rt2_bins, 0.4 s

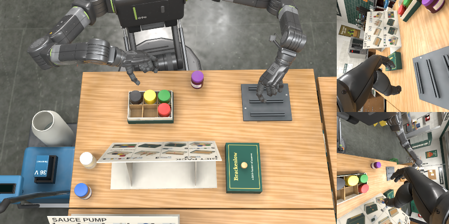R 463 -59 301, 42 26 -87, -54 84 -1, 60, tips 15 9 124, 24 84 126, 6 84 126, -10 40 66, -22 39 59. L 559 399 169, 46 16 -87, -34 94 -1, 60, tips 15 -9 124, 24 -84 126, 6 -84 125, -10 -40 66, -21 -39 59. Base. Camera 1119 -21 1530, -38 1 -93, 16 99 -5

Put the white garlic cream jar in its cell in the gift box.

0 149 56 132 129 127 80 94 128 128 128 128 128 128 128 128 128 128 128 128 128 128 128 128 128 128 128 128 128 97 128 128 128 128 128 128 128 128 128 128 128 128 128 128 128 128 128 128
